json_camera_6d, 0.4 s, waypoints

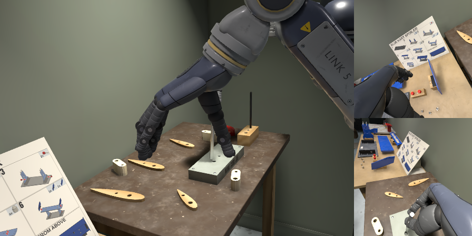R 113 -39 1041, 22 96 -16, -94 16 -31, 1, tips 14 30 125, 17 50 125, 7 43 68, -9 40 61, -20 38 55. L 16 44 478, 6 95 30, 97 1 -24, 96, tips 15 12 123, 21 -106 124, 4 -106 125, -13 -107 122, -28 -104 102. Base. Camera 509, -6 -95 -30
{"right": {"position": [0.113, -0.039, 1.041], "rotation": [0.273, -0.216, -0.938, -0.938, 0.159, -0.309], "gripper": 0.001, "thumb": [0.014, 0.030, 0.125], "index": [0.017, 0.050, 0.125], "middle": [0.007, 0.043, 0.068], "ring": [-0.009, 0.040, 0.061], "little": [-0.020, 0.038, 0.055]}, "left": {"position": [0.016, 0.044, 0.478], "rotation": [0.231, -0.308, 0.923, 0.971, 0.011, -0.239], "gripper": 0.096, "thumb": [0.015, 0.012, 0.123], "index": [0.021, -0.106, 0.124], "middle": [0.004, -0.106, 0.125], "ring": [-0.013, -0.107, 0.122], "little": [-0.028, -0.104, 0.102]}, "base": [0.000, 0.000, 0.000]}

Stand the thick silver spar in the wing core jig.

{"right": {"position": [0.111, -0.037, 1.041], "rotation": [0.263, -0.208, -0.942, -0.936, 0.182, -0.302], "gripper": 0.000, "thumb": [0.016, 0.039, 0.123], "index": [0.017, 0.047, 0.123], "middle": [0.007, 0.043, 0.068], "ring": [-0.010, 0.040, 0.061], "little": [-0.020, 0.039, 0.055]}, "left": {"position": [0.016, 0.044, 0.478], "rotation": [0.231, -0.307, 0.923, 0.971, 0.012, -0.239], "gripper": 0.096, "thumb": [0.015, 0.012, 0.123], "index": [0.021, -0.106, 0.124], "middle": [0.004, -0.106, 0.125], "ring": [-0.013, -0.107, 0.122], "little": [-0.028, -0.104, 0.102]}, "base": [0.000, 0.000, 0.000]}
